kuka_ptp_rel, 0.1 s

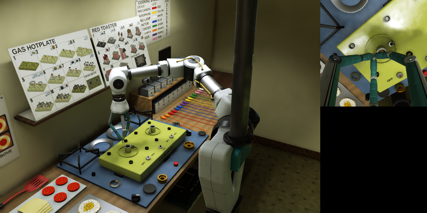R joints 112 38 -108 84 -75 85 20, 582 -150 155, 1 0 -100, -92 -40 -1, 3, tips 0 -8 199, 8 5 199, -6 3 199. Torso joints 340. Base. Camera -216 776 914, 48 -76 -44, -85 -53 -1

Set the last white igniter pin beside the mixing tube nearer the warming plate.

PTP_REL {A1 -0.55, A2 1.48, A3 -0.17, A4 1.15, A5 -0.87, A6 -0.78, A7 -0.79}
GRIP(0.0)
